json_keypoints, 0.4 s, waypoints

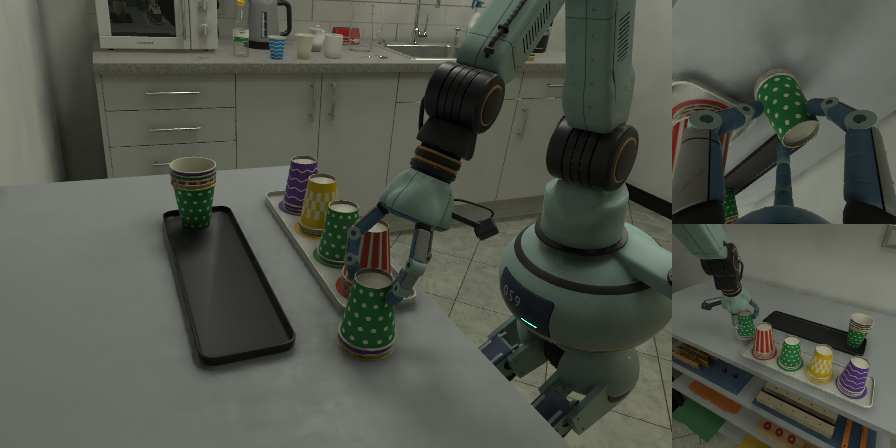R 452 159 937, 39 12 -91, 86 29 41, 57, tips 0 -35 146, 33 18 146, -33 18 146. Base. Camera 756 667 1306, -37 -82 -44, -92 38 7
{"arm": {"points": [404.6, 143.6, 1046.0, 418.5, 147.3, 920.8, 484.7, 169.9, 952.4], "thumb": [0.0, -34.6, 145.6], "index": [32.8, 18.2, 146.2], "middle": [-32.5, 17.7, 146.2]}, "base": [0.0, 0.0, 0.000]}

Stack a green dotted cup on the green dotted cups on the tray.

{"arm": {"points": [404.6, 145.5, 1114.1, 419.0, 149.0, 989.6, 483.5, 166.5, 1018.9], "thumb": [0.0, -34.3, 145.3], "index": [30.3, 17.4, 145.4], "middle": [-30.0, 17.0, 145.5]}, "base": [-0.1, 0.0, 0.000]}
